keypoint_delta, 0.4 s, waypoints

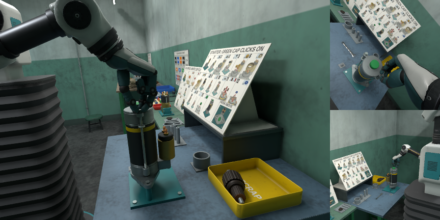R -68 110 467, 1 100 0, 82 -1 57, 2, tips 15 36 124, 24 54 125, 7 54 125, -10 40 61, -21 39 56. Base. Camera 361, -2 25 97, 100 7 0

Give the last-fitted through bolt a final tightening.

R500503501498499507496500489t501514495i498493497m499492496r500500497l500501497 B500500500
